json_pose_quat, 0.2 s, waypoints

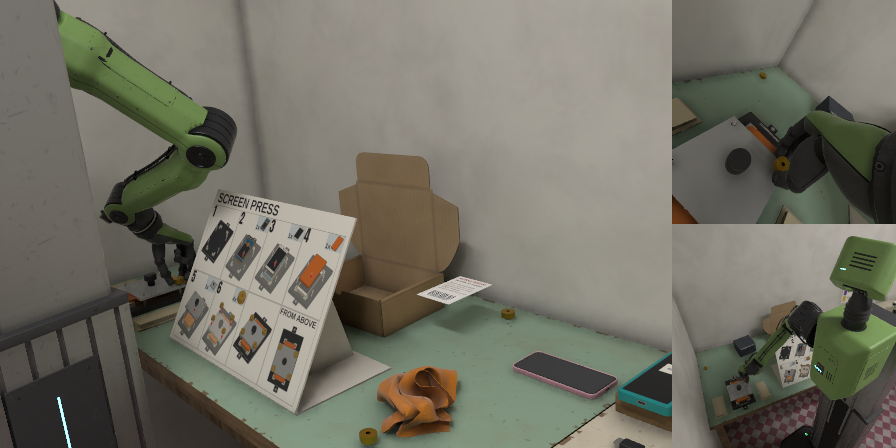R 218 -463 53, -1 1 -100, 5 -100 -1, 22, tips 15 29 124, 25 65 126, 6 66 125, -10 42 56. Base. Camera -1056 349 528, 67 -70 -26, -74 -67 -10
{"arm": {"position": [0.218, -0.463, 0.053], "rotation": [0.004, -1.000, -0.024, 0.004], "gripper": 0.022, "thumb": [0.015, 0.029, 0.124], "index": [0.025, 0.065, 0.126], "middle": [0.006, 0.066, 0.125], "ring": [-0.010, 0.042, 0.056]}, "base": [0.000, 0.000, 0.000]}

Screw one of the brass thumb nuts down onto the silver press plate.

{"arm": {"position": [0.217, -0.465, 0.051], "rotation": [0.040, -0.867, -0.496, 0.027], "gripper": 0.025, "thumb": [0.014, 0.029, 0.124], "index": [0.024, 0.067, 0.126], "middle": [0.006, 0.067, 0.125], "ring": [-0.010, 0.042, 0.057]}}
